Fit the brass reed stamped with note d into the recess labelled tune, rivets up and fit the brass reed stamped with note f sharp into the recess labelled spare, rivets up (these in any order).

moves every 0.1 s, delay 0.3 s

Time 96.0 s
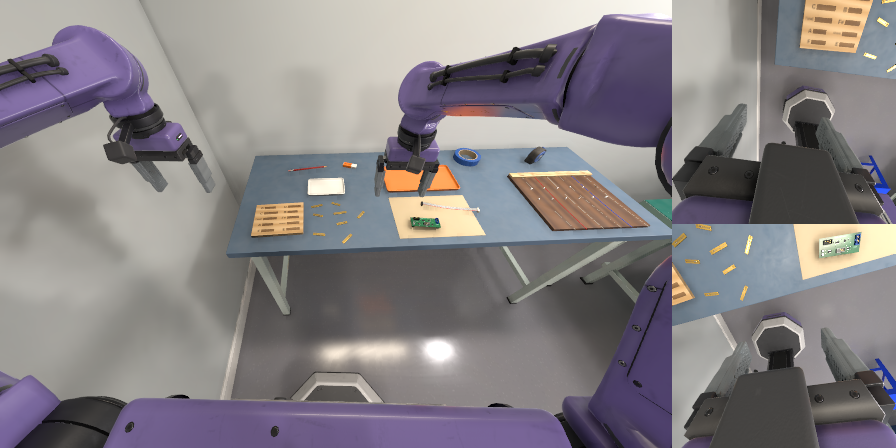C551 R542596345500600500600500498094e562515268 L424584337500600500600500498094e387539261

hold
L507504501500498500500
R501499500 L517511504500496500494
R502499500 L532520507500492500500
R503498500 L545528510500488500496
R505497500 L554533512500486500500e525493528
R506496500 L558536513500485500496e529494531
R506496500 L560538513501485499500e533496533
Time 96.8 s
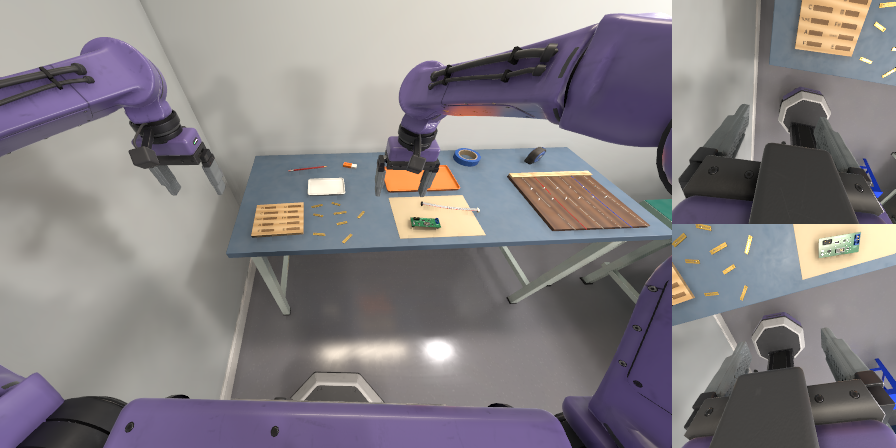C551 R542596345500600500600500498094e562515268 L432590339500600500600500506084e392537266

R506495500 L560538513501485499496e537497533
R507495500 L560538513501485499500e541500533
R508494500 L560537513501485499496e544502533
R509494499 L561537513501485499500e547506532
R509493499 L561537513501484499497e549509531
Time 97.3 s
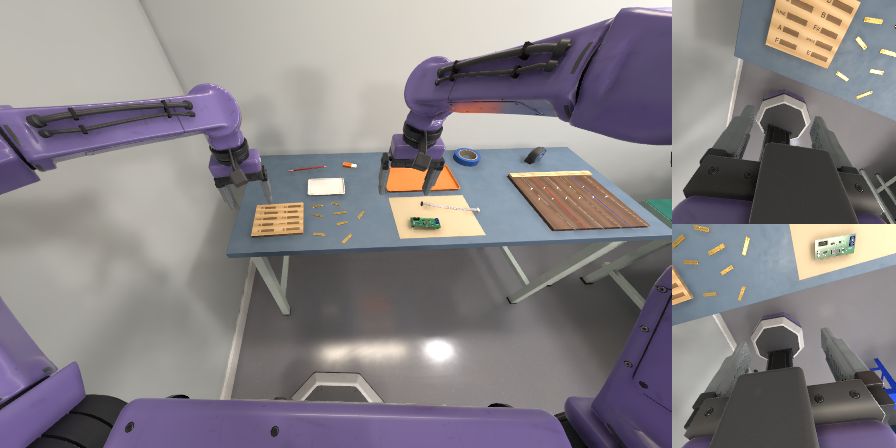C551 R545594345500600500600500498094e564515267 L457606344499600499596501527076e406535280

R509493499 L560537513501484499500e552513529
R508493500 L560537513501484499496e553517527
R508494500 L560537513501485499500e555521524
R508494500 L561538513501485499496e556526522
R508494500 L560539513501485500500e557530518
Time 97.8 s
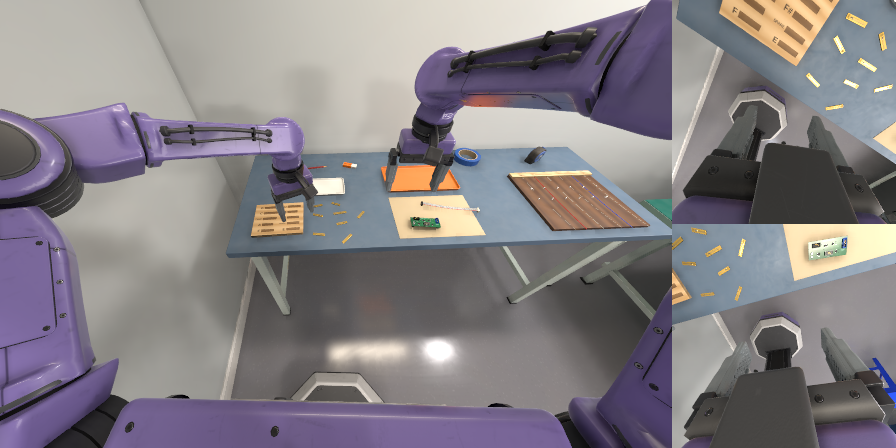C551 R548591345500600500600500498094e565514266 L482621350499600499587501549065e428539293

R508494500 L559540513501484500500e556536514
R507494499 L552541511501485499500
R507495499 L542542509501486499500
R506496499 L527538506501489499500
R505496500 L514531503501491499500
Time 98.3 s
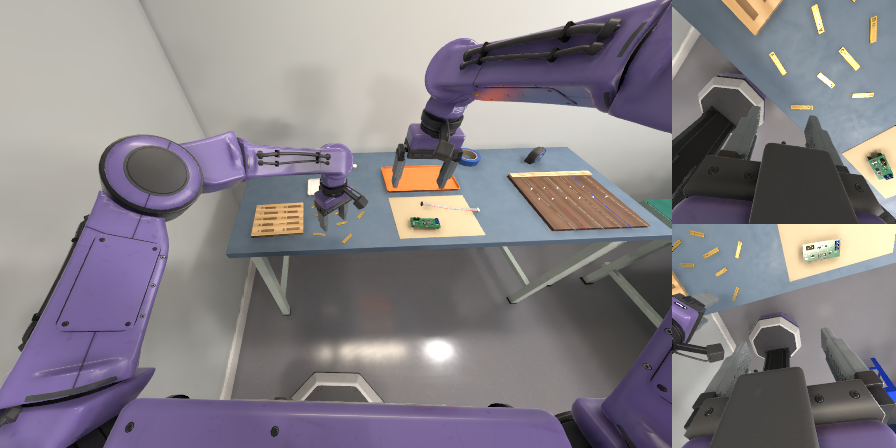C551 R551589345500600500600500498094e567513265 L506638355499600499574501567061e451552300

R503497500 L505521502
R502498500 L501513501501497499500
hold
hold
hold
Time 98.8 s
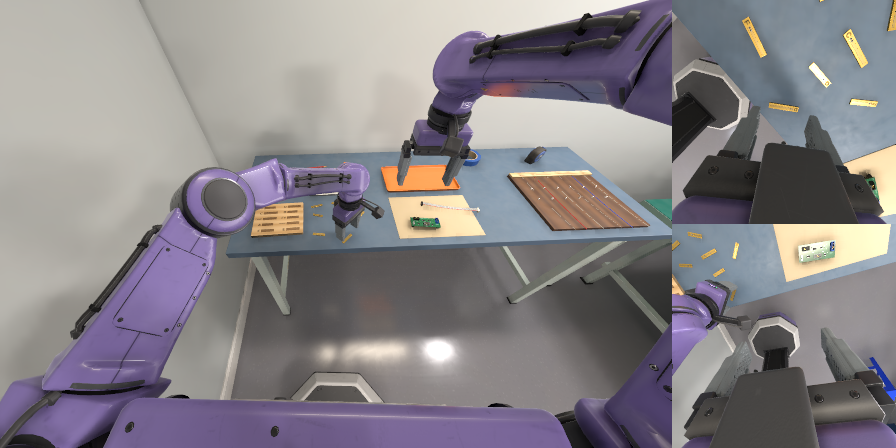C551 R553587345500600500600500498094e568513264 L513651356500600500566500575061e460562301

L500500500
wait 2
L500506499
L500512499
L500517499
L500516500
L499514500
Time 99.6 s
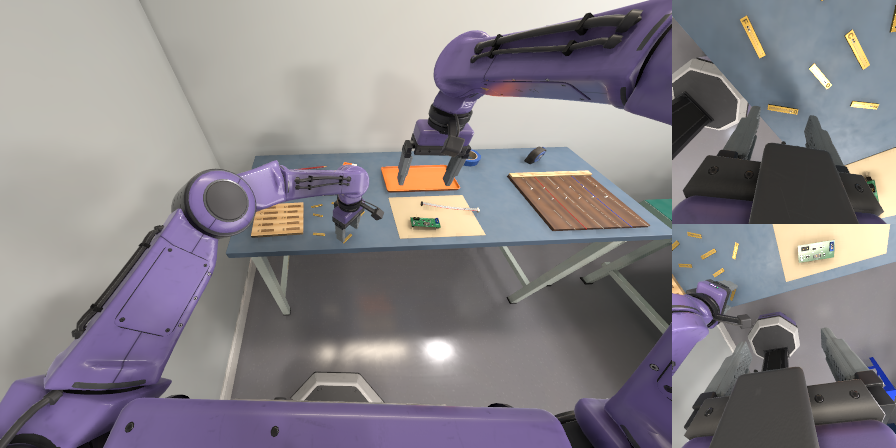C551 R554587345500600500600500498094e568513264 L513652356500600500566500575061e460563301

L499510500
L500506500
L500503500
L500502500
hold
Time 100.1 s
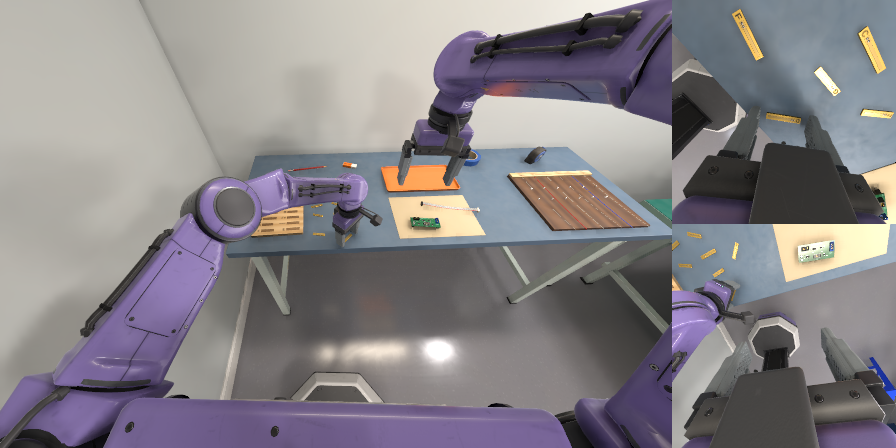C551 R554587345500600500600500498094e568513264 L513658356500600500566500575061e461566302

hold
L500500500500500500460
L500500500500500500460
L500500500500500500460
L500500500500500500490
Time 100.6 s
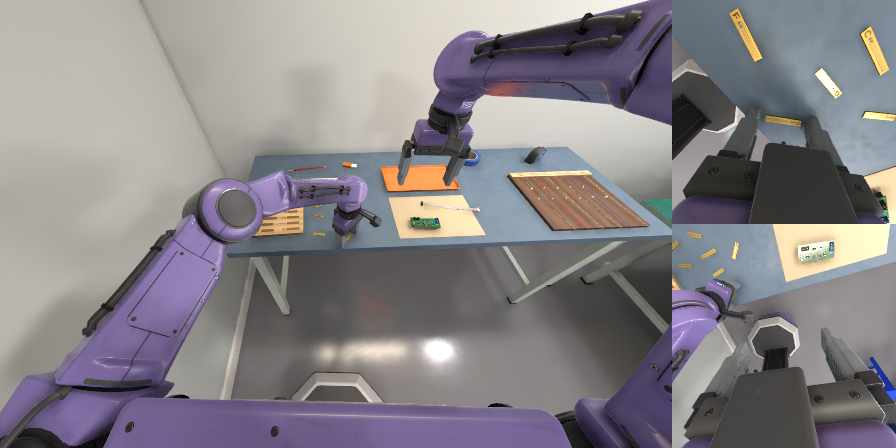C551 R554587345500600500600500498094e568513264 L513659356500600500566500575061e461567302

L500500500500500500490
L500500500500500500490
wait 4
R500499500 L500489500
L497479501500502500500
L481474506500508500500e481483502
L461477511500514501500e466485504
L444485516500519501500
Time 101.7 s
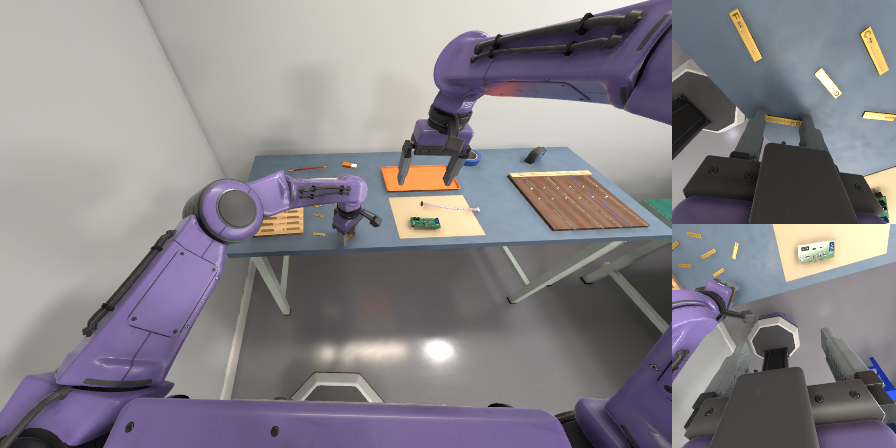C551 R554587345500600500600500498094e568513264 L513657356500600500566500575046e461565301

L435493518499521500500
L431498520499522500500
L431500520499522500500
L431500520500522500500e458506500
L431500520500522501500e459510498
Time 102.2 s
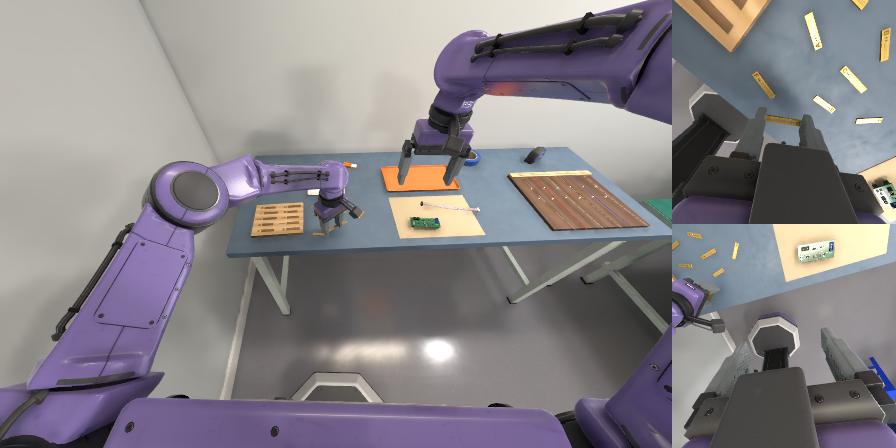C551 R554587345500600500600500498094e568513264 L495650362500600500581500558046e444560303

L431500520500522501500
L432501519500522500500
L437503518500519500500
L445506515500516500500
L459509512500512501500
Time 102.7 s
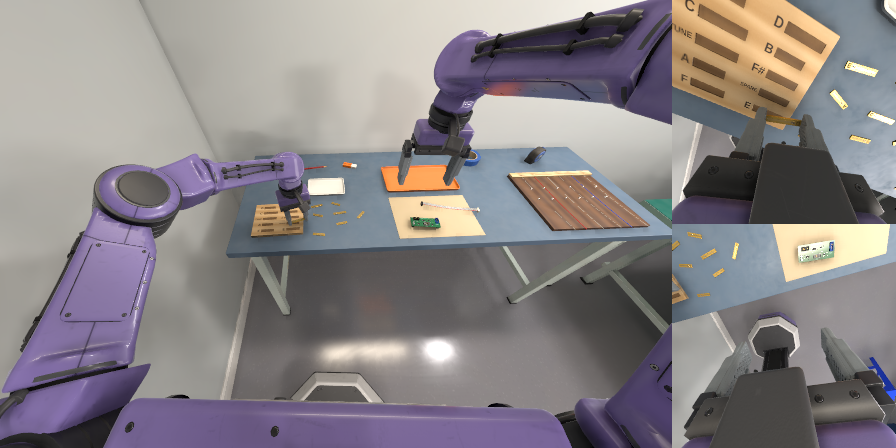C551 R554587345500600500600500498094e568513264 L465650371500600500596500529046e427564302

L472511508
L484509505501504501500
L491506503
hold
hold
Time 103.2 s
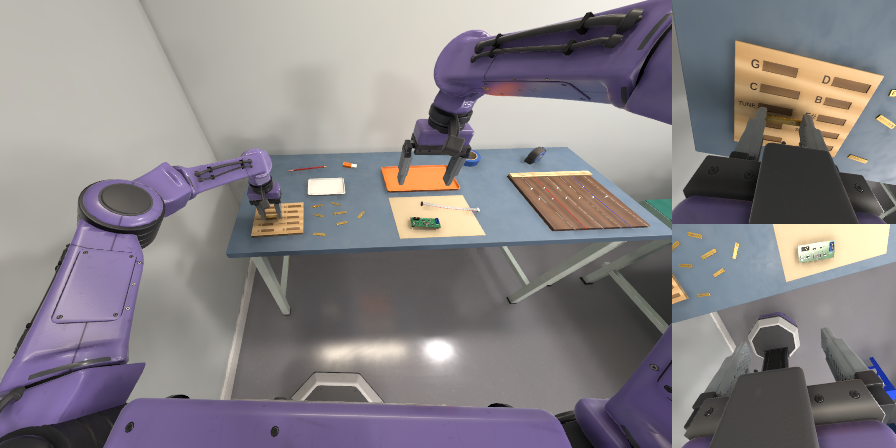C551 R554587345500600500600500498094e568513264 L446653376500600499600500510046e422569302

hold
hold
L500502499
L500503499
L500504499
L500503500
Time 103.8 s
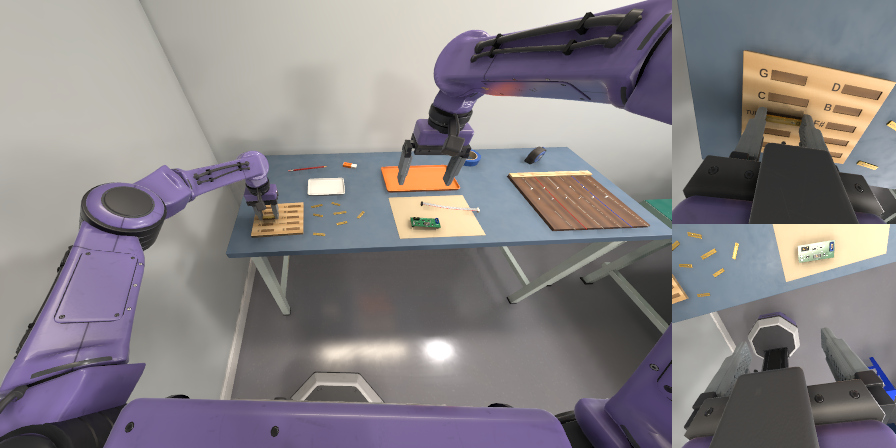C551 R554587345500600500600500498094e568513264 L444655377500600500600500509046e422569302

L500502500
L500502500
hold
hold
hold
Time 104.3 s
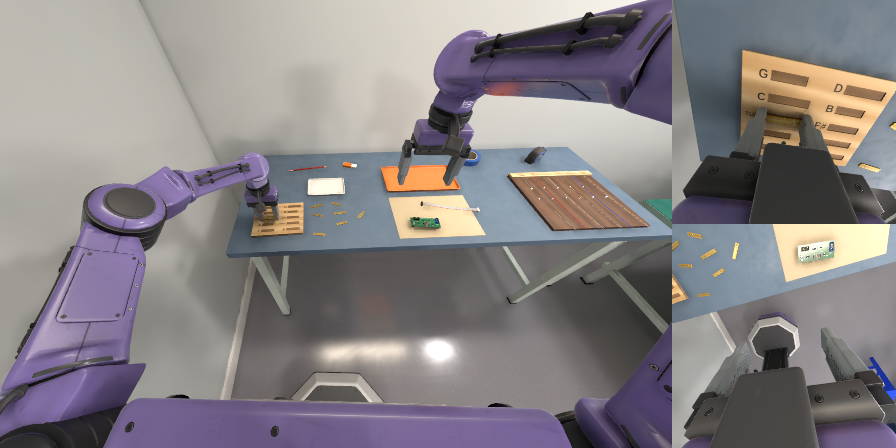C551 R554587345500600500600500498094e568513264 L444656377500600500600500509046e422570302

L500500500500500500514
hold
hold
hold
hold
hold
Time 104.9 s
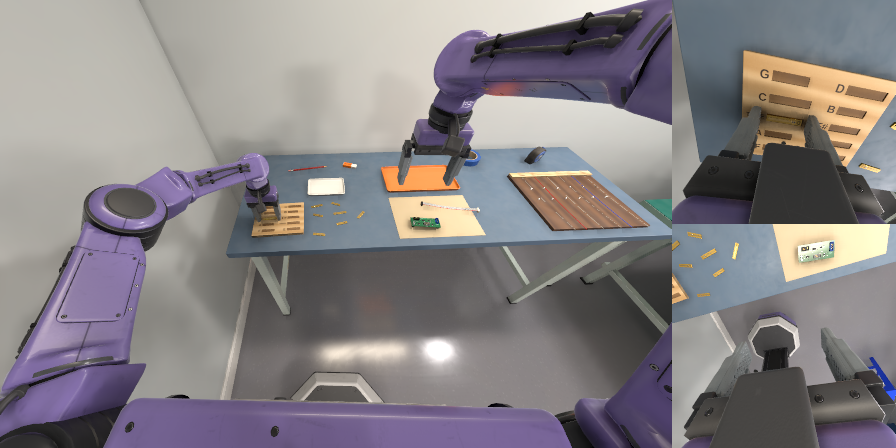C551 R554587345500600500600500498094e568513264 L444656377500600500600500509059e422570302

L504489500500501500500e497498499
L510479501501503500494e498492499
L527476504504508500500
L545480506508513500493
L561489507510516500500
L568494509512518499494
L570498509513518498500e526499506
L571499509513518497493e527502505
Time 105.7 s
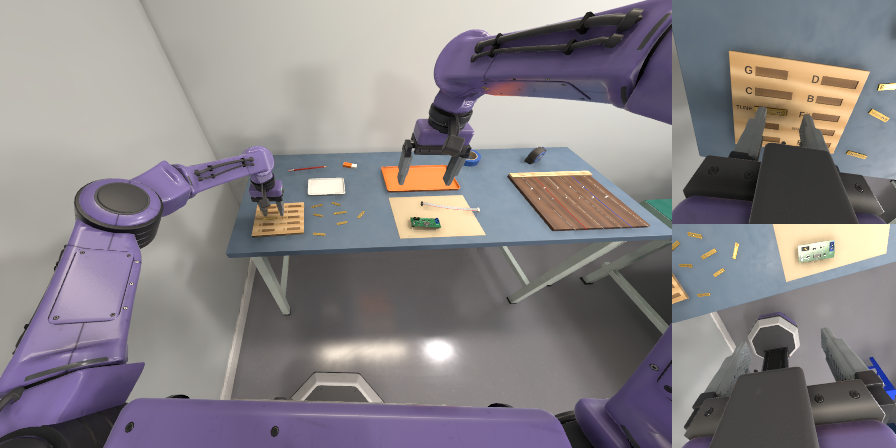C551 R554587345500600500600500498094e568513264 L454649378500600506600500499046e425566302

L571499509513518497500e529505504
L572500509513518496494e532507504
L572499509513518495500e532509503
L572499509513518495495e533512502
L572500508512518494500e536516501
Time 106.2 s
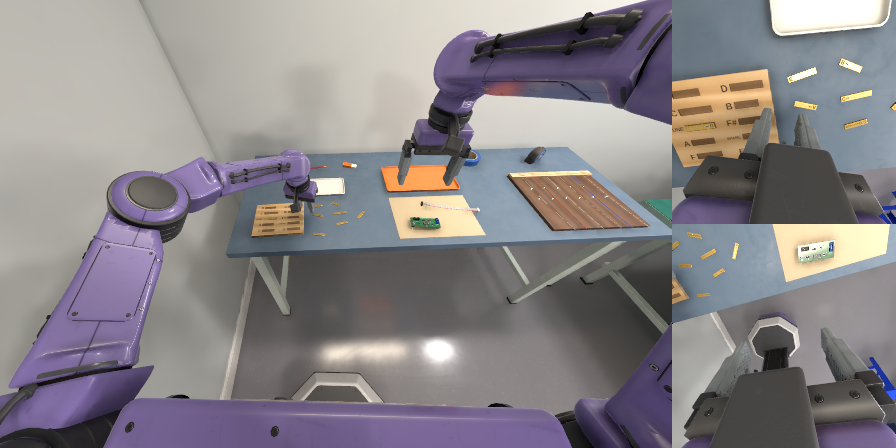C551 R554587345500600500600500498094e568513264 L484648382506597523596500473027e437567304

L571502507511517494500e537521498
L565505506510514494500
L555508506508511495500
L541508505506508496500
L528507503
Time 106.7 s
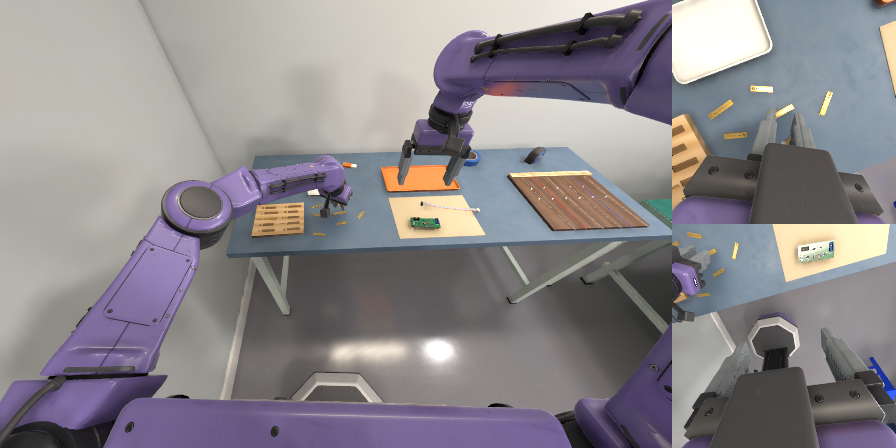C551 R554587345500600500600500498094e568513264 L514648385521591535586500449022e453574304

L517505502502503498500
L510503502
hold
L502500501501500500500
L500500500
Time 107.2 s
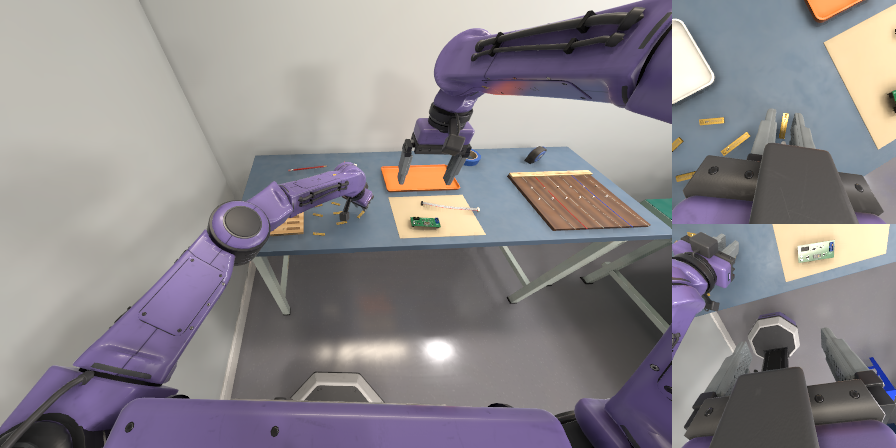C551 R554587345500600500600500498094e568513264 L529651387529588538580500441022e463581302

hold
hold
hold
L500505500
L500509500
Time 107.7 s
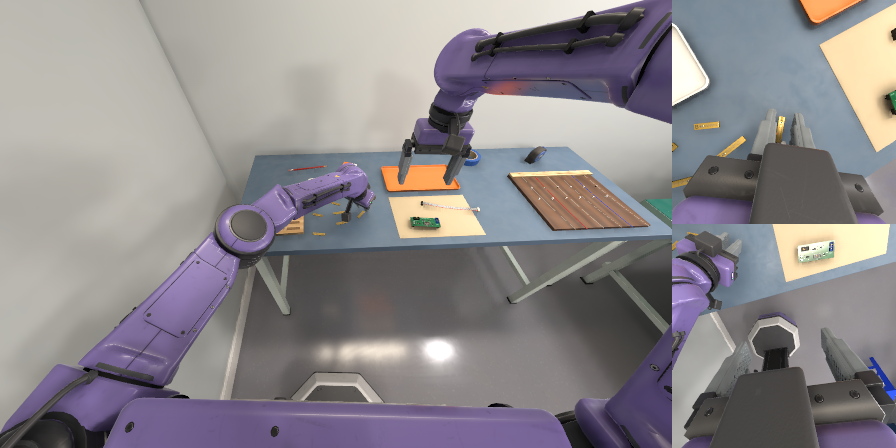C551 R554587345500600500600500498094e568513264 L530651387529587539580500440022e464581302

L500513500
L500512500
L500511500
L500508500
L500505500
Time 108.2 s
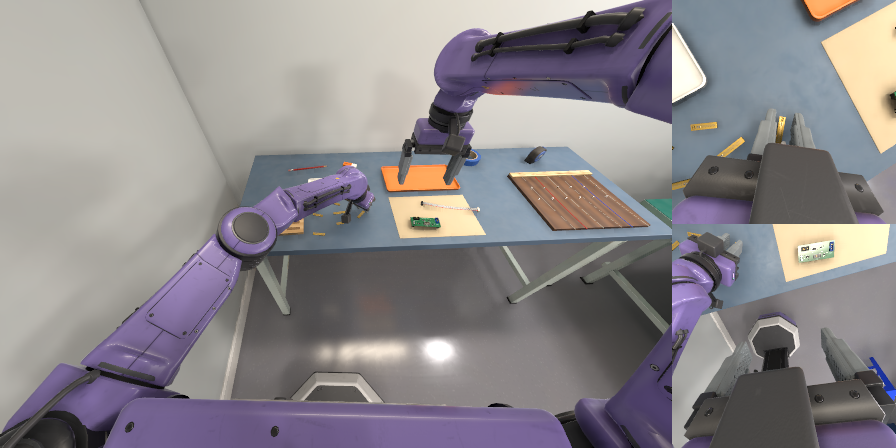C551 R554587345500600500600500498094e568513264 L530654387529587539580500440022e465584301

L500503499
L500501500
hold
hold
L500500500500500500478
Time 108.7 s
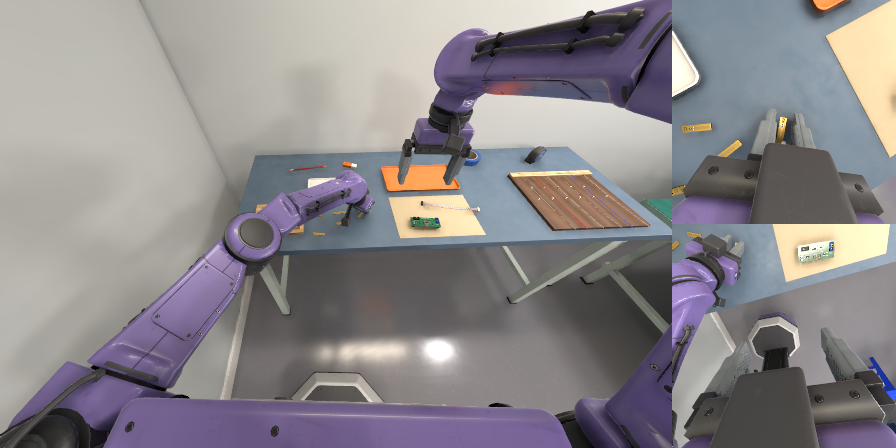C551 R554587345500600500600500498094e568513264 L530657387529587539580500440022e466585301

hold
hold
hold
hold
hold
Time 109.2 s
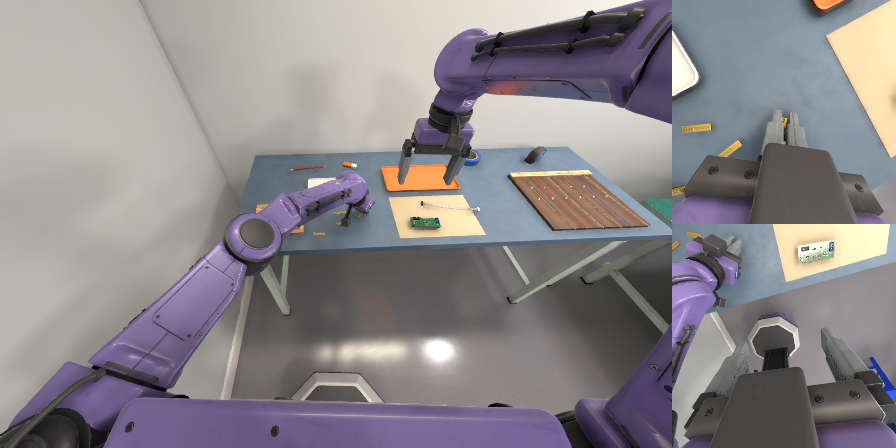C551 R554587345500600500600500498094e568513264 L530657387529587539580500440008e466586301

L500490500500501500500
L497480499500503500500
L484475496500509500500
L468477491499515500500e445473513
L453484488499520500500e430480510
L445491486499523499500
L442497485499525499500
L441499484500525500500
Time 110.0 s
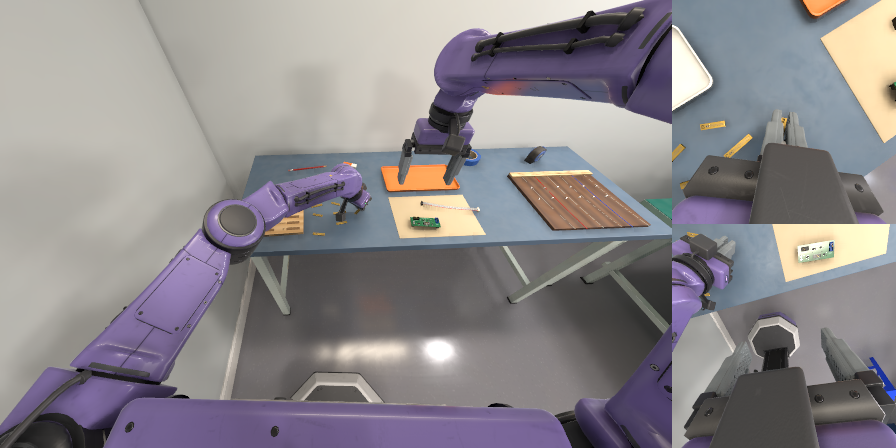C551 R554587345500600500600500498094e568513264 L523650386533588536573501432009e450577305

L441500484500525500500
L441500484500525500500
L440500484499525500500e453513486
L440502484499525500500e460515487
L444504485499523500500e467515487
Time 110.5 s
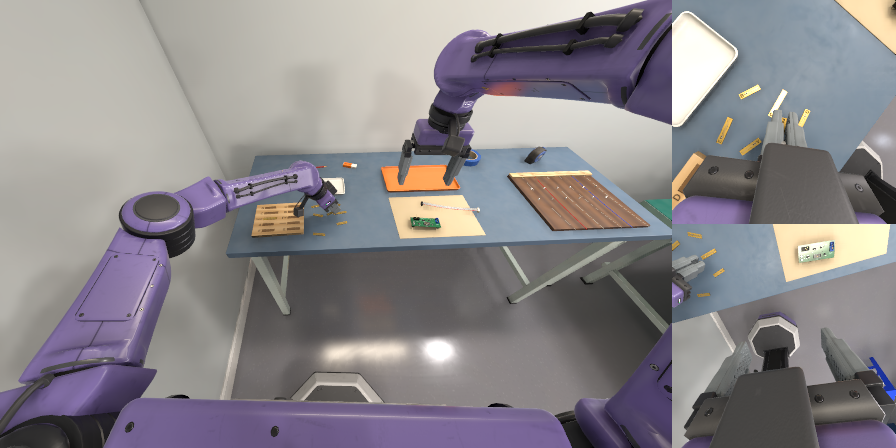C551 R554587345500600500600500498094e568513264 L499648379543587523546501411008e424577303

L450507487499520500500
L463509490500514500500
L474511493500509500500
L485510496
L492507498
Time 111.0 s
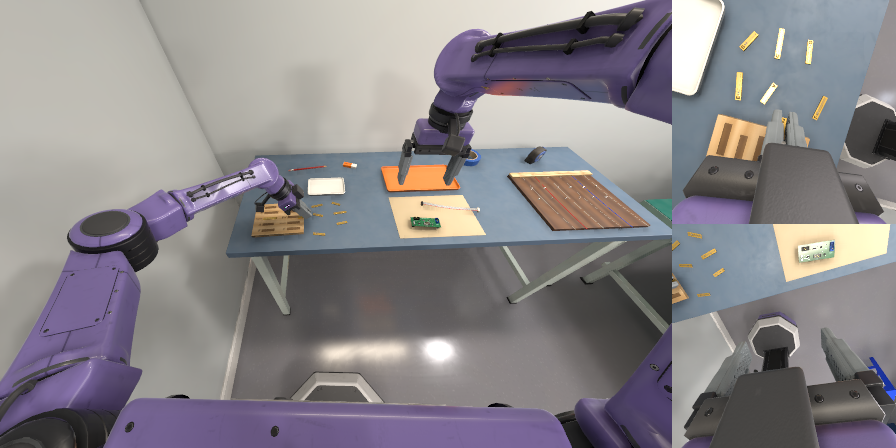C551 R554587345500600500600500498094e568513264 L476650373548587507514500401008e410582297

hold
hold
L499500500
hold
hold
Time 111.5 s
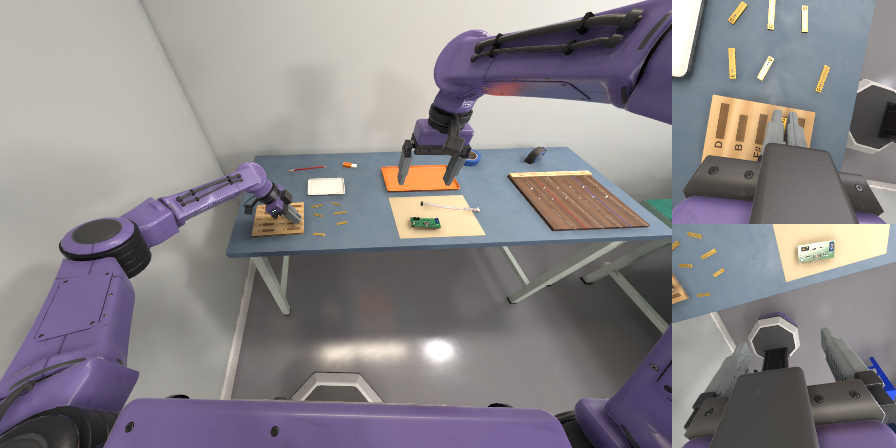C551 R554587345500600500600500498094e568513264 L471653372548588504509500400008e408583297

hold
L500502500
L500503500
L500504500
L500503500
L500503500
hold
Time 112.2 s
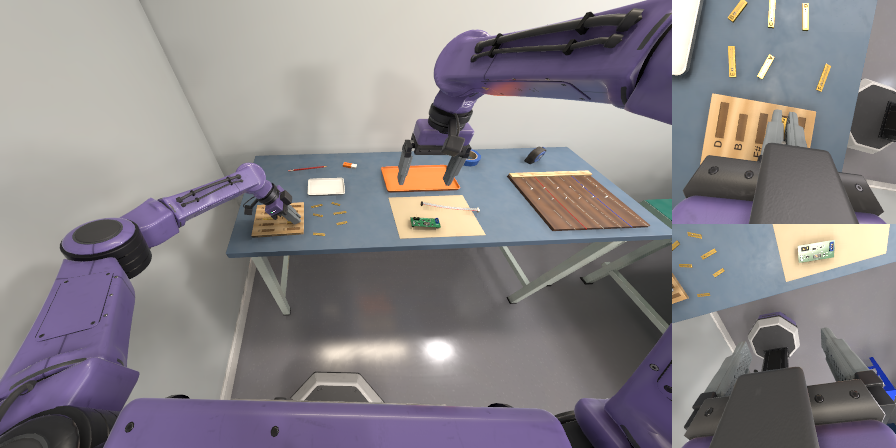C551 R554587345500600500600500498094e568513264 L470654372548587504509500400008e409584297

hold
L500501499
hold
hold
hold
L500500500500501500513
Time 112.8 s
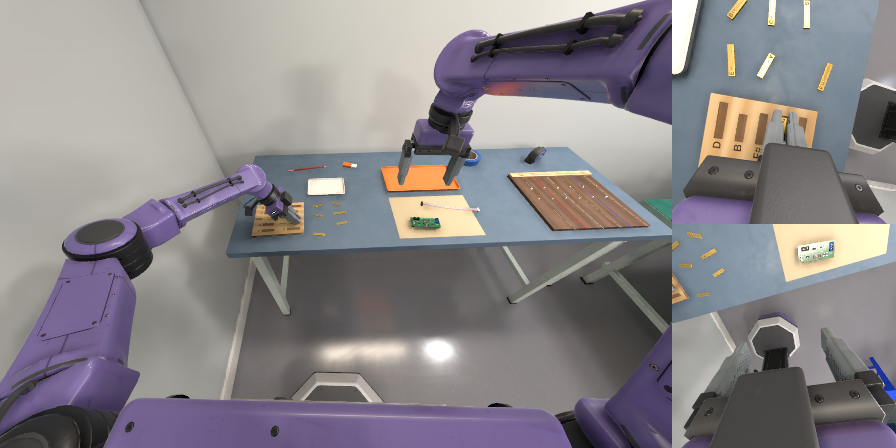C551 R554587345500600500600500498094e568513264 L470654372548587505509500400008e409584297

hold
hold
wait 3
L500490499500500501504
L500479498499500503526
L499469495499499509500
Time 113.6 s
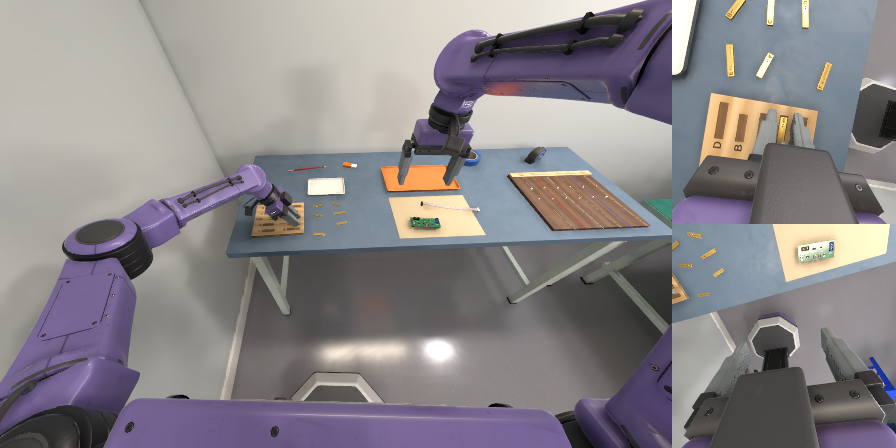C551 R554587345500600500600500498094e568513264 L470654372548587504508500400021e409584297

L498466491499500515523
L499466488498500519500
L498469486498500520516e509468503
L498473487498500520500e511474503
L497477489498500518508
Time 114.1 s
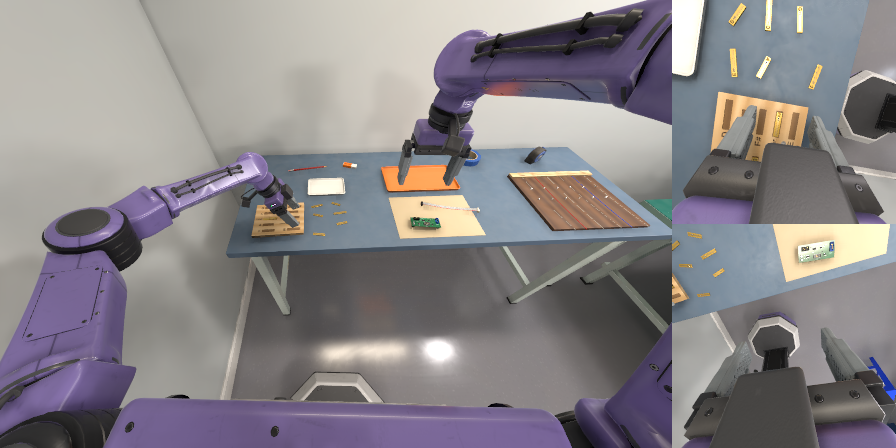C551 R554587345500600500600500498094e568513264 L470643369536593503508500400070e409574297

L498481491499500514500
L499486494499500510500
L500492496499500506500
hold
hold
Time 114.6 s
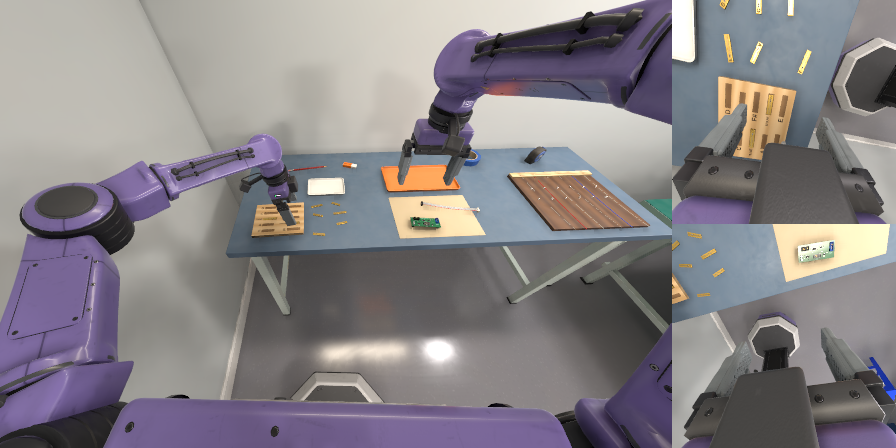C551 R554587345500600500600500498094e568513264 L469634365513599502509500400094e413565298

hold
hold
hold
hold
hold
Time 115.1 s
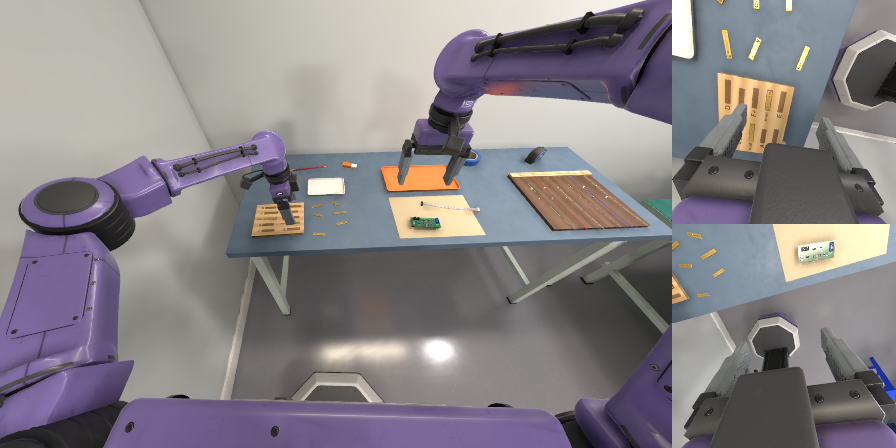C551 R554587345500600500600500498094e568513264 L469633365510599501509500400094e414564298

hold
hold
hold
hold
hold
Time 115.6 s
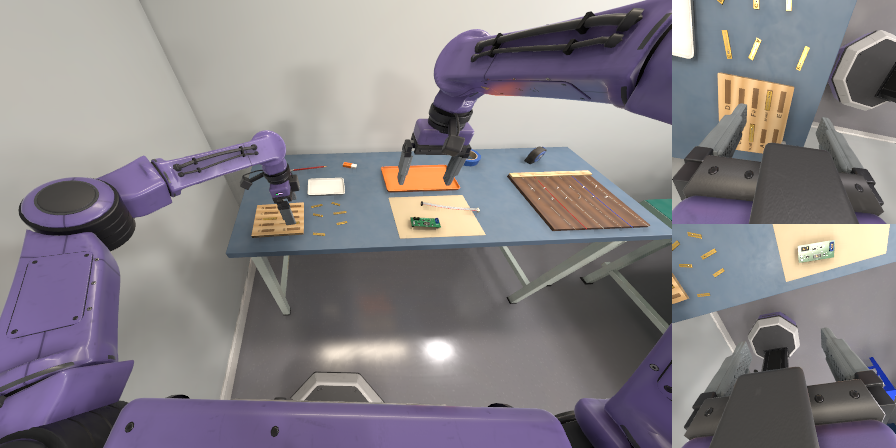C551 R554587345500600500600500498094e568513264 L469633365510599501509500400094e414564298

done
